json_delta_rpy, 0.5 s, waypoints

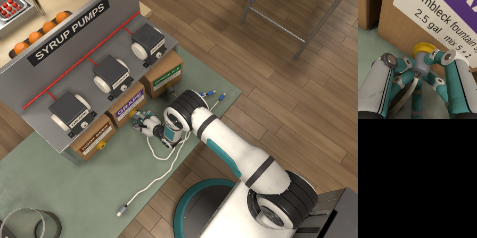R 685 -47 43, 85 -3 -53, -19 -95 -26, 21, tips 0 -21 146, 29 -8 146, 8 19 146, -9 11 143, -13 -4 143. Base. Camera 245 256 1321, 21 -31 -93, -77 -64 4

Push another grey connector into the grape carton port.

{"arm": {"position": {"x": -3.0, "y": -0.6, "z": -0.3}, "rotation": {"roll": -0.1, "pitch": -0.6, "yaw": 0.0}, "grip": 0.15, "thumb": {"thumb_x": 0.0, "thumb_y": -1.0, "thumb_z": 0.0}, "index": {"index_x": 1.0, "index_y": 0.0, "index_z": 0.1}, "middle": {"middle_x": 0.9, "middle_y": 0.1, "middle_z": 0.0}, "ring": {"ring_x": -1.1, "ring_y": 1.0, "ring_z": -0.2}, "little": {"little_x": -1.0, "little_y": 0.0, "little_z": 0.0}}, "base": {"forward": 0.6, "left": 0.0, "turn_left": 0.0}}
